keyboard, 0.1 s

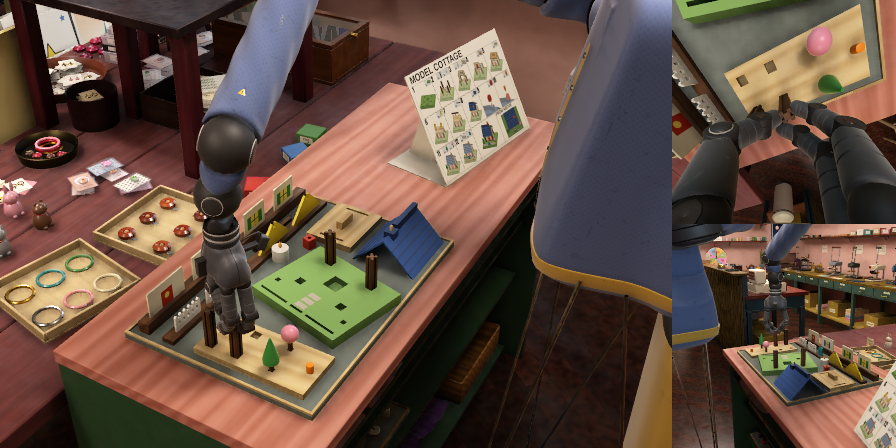R -186 1000 1155, 0 100 0, 53 0 -85, 0, tips 0 -13 175, 15 17 178, -15 0 173. Camera 1107, 0 57 82, 100 0 0

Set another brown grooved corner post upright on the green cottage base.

> d1 r6 w1 index 0 -1 0
